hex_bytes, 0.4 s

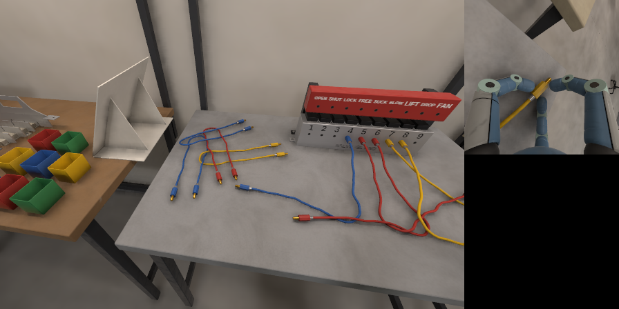R 749 447 97, 53 78 -33, -13 -31 -94, 28, tips 0 -21 132, 19 11 133, -19 11 132. Base. Camera 1318, 0 66 75, 100 0 0

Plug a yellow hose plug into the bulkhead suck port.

7FD7FB80C800800800DED80083D8067CE7DA7FF8357DB7FF800800800
